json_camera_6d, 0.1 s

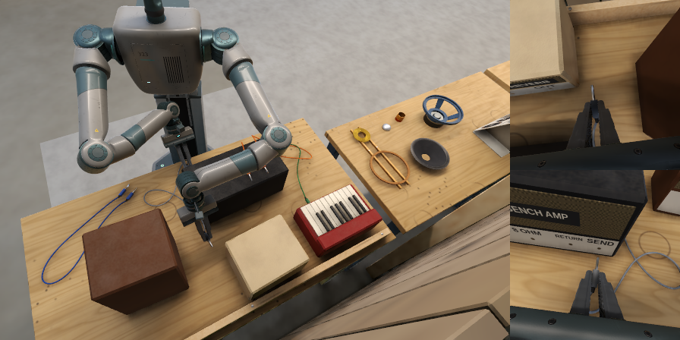R -297 -16 1310, 21 87 44, -88 37 -31, 13. L -180 246 1097, 11 77 63, -86 39 -32, 13. Base. Camera 1168, 8 -54 -84
{"right": {"position": [-0.297, -0.016, 1.310], "rotation": [0.434, 0.314, -0.844, -0.875, 0.369, -0.313], "gripper": 0.013}, "left": {"position": [-0.180, 0.246, 1.097], "rotation": [0.494, 0.505, -0.707, -0.862, 0.391, -0.323], "gripper": 0.013}, "base": [0.000, 0.000, 0.000]}

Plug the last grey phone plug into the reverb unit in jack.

{"right": {"position": [-0.297, -0.016, 1.310], "rotation": [0.435, 0.314, -0.844, -0.875, 0.369, -0.313], "gripper": 0.000}, "left": {"position": [-0.167, 0.258, 1.116], "rotation": [0.500, 0.630, -0.594, -0.866, 0.381, -0.324], "gripper": 0.000}, "base": [0.000, 0.000, 0.000]}
